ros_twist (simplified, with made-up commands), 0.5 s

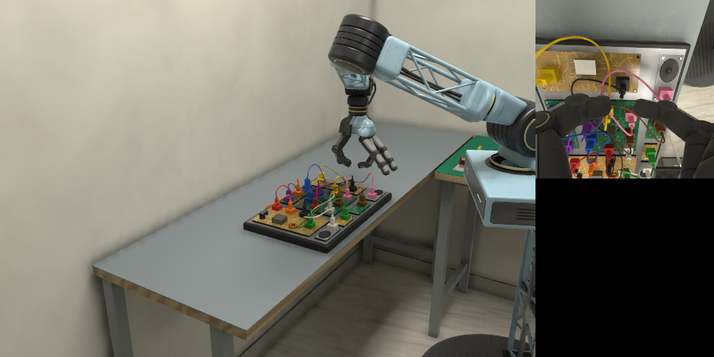R 494 -266 115, 1 7 -100, -91 42 2, 25, tips 0 -28 158, 30 122 159, 0 20 158, -30 122 158. Base. Camera 443 1474 739, 18 -92 -36, -98 -19 -3

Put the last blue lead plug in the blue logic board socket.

twist: {linear: {x: -0.006, y: -0.014, z: 0.046}, angular: {x: -0.04, y: 0.02, z: 0.00}}
gripper: {position: 0.033}
thumb: {thumb_x: 0.000, thumb_y: 0.000, thumb_z: 0.000}
index: {index_x: 0.000, index_y: 0.000, index_z: 0.000}
middle: {middle_x: 0.000, middle_y: 0.000, middle_z: 0.000}
ring: {ring_x: 0.000, ring_y: 0.000, ring_z: 0.000}
cmd_vel: {linear: {x: 0.000, y: 0.000}, angular: {z: 0.000}}
